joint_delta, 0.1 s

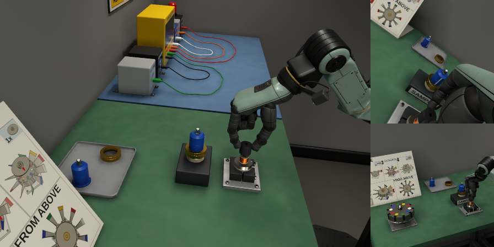R joints -49 1 128 -24 -99 32, 418 285 103, 0 0 -100, 99 12 0, 11, tips 20 34 148, 22 75 150, 9 54 76, -13 52 68. Torso joints 689. Camera 385 929 517, 24 -83 -51, -95 -31 6

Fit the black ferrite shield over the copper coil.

R499497497500505503489t501511497i501489497m500500500r500500500
